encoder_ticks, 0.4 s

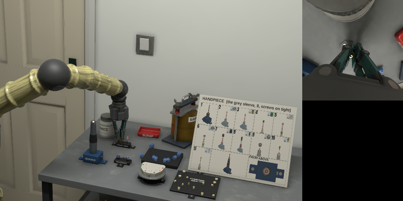R joints 126 23 51 99 -61 -68 -38, 757 -53 45, 4 -6 -100, 99 12 3, 8. Torso joints 511. Base. Camera 562 -1902 896, 17 93 -34, 99 -16 5
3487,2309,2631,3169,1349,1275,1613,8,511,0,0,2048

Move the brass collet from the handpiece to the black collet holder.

3481,2307,2625,3171,1344,1284,1615,0,510,0,0,2048
